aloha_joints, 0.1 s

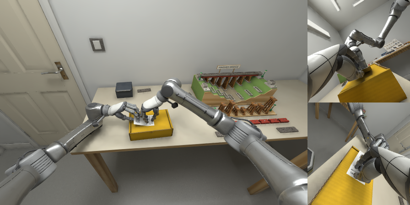R joints 51 26 -43 95 79 -78 -35, 613 8 936, 0 2 -100, -11 99 2, 12, tips 16 37 134, 25 65 136, 6 65 135, -11 65 131. L joints 37 33 -42 60 -33 73 80, 614 86 953, -11 -82 -57, -5 57 -82, 17, tips 16 -34 134, 25 -66 135, 7 -68 136, -11 -67 131. Torso joints 773. Base. Camera 139 -2 1480, 75 -2 -66, -2 -100 0
[0.640, 0.581, -0.725, 1.045, -0.568, 1.277, 1.400, 0.16, 0.016, -0.034, 0.134, 0.025, -0.066, 0.135, 0.007, -0.068, 0.136, -0.011, -0.067, 0.131, 0.893, 0.460, -0.747, 1.660, 1.373, -1.355, -0.615, 0.11, 0.016, 0.037, 0.134, 0.025, 0.065, 0.136, 0.006, 0.065, 0.135, -0.011, 0.065, 0.131, 0.773, 0.000, 0.000, 0.000]

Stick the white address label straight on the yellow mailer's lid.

[0.639, 0.584, -0.725, 1.050, -0.569, 1.275, 1.402, 0.16, 0.016, -0.034, 0.135, 0.025, -0.066, 0.136, 0.007, -0.067, 0.135, -0.011, -0.066, 0.132, 0.892, 0.459, -0.748, 1.660, 1.372, -1.354, -0.615, 0.24, 0.015, 0.028, 0.135, 0.025, 0.067, 0.136, 0.007, 0.069, 0.137, -0.011, 0.065, 0.131, 0.773, 0.000, 0.000, 0.000]
